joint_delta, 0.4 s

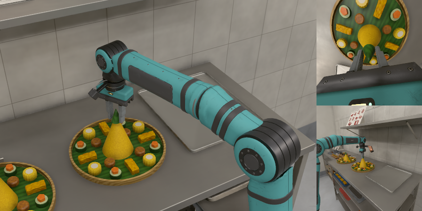R joints -22 8 86 0 87 73, 689 258 149, 0 0 -100, 77 64 0, 33. Base. Camera -423 566 1023, 75 -31 -58, -37 -93 2

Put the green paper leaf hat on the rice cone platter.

R500500520501480500498 B500500500
